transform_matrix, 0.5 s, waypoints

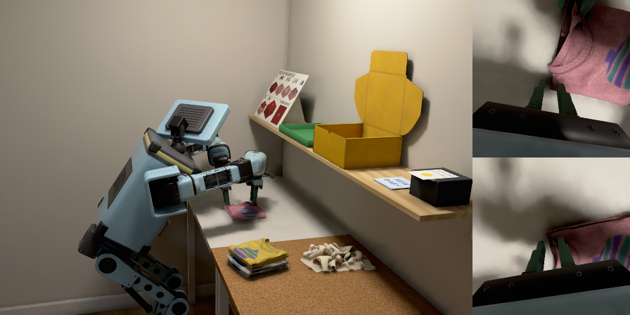R 539 94 840, -9 -1 -100, 1 -100 1, 25. L 400 98 841, 15 0 -99, -1 -100 0, 25. Base. Camera -94 -2003 1636, 24 94 -25, 97 -25 1
right matrix: 0.996 0.010 -0.086 0.539 0.010 -1.000 -0.006 0.094 -0.086 0.005 -0.996 0.840; gripper: 0.025
left matrix: 0.988 -0.007 0.152 0.400 -0.006 -1.000 -0.004 0.098 0.152 0.003 -0.988 0.841; gripper: 0.025
base: 0.000 0.000 0.000

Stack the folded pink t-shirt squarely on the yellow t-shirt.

right matrix: 0.996 0.002 -0.086 0.539 0.006 -0.999 0.044 0.100 -0.085 -0.044 -0.995 0.859; gripper: 0.034
left matrix: 0.989 -0.007 0.147 0.400 -0.014 -0.999 0.050 0.103 0.147 -0.052 -0.988 0.859; gripper: 0.034
